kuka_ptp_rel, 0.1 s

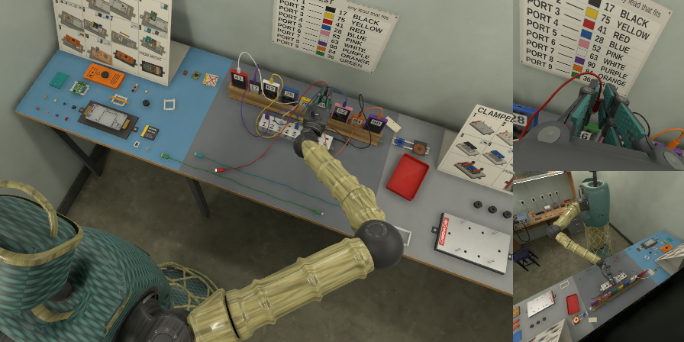R joints 97 39 53 95 -24 50 129, 992 -191 1046, 98 16 -6, 17 -99 4, 12. Torso joints 745. Base. Camera 183 -371 2242, 33 19 -93, 51 -86 0

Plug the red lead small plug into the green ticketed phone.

PTP_REL {A1 -1.25, A2 -0.57, A3 0.64, A4 -1.16, A5 -1.07, A6 0.50, A7 1.59}
GRIP(6.3)
